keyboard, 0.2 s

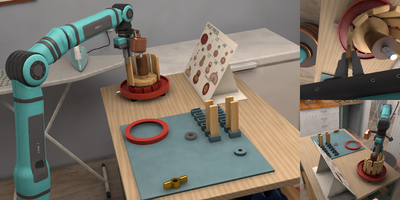R -169 627 1755, 0 100 -1, 75 0 66, 10. Base. Camera 820, -5 43 90, 99 11 0

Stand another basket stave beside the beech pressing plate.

> a1 f2 x10
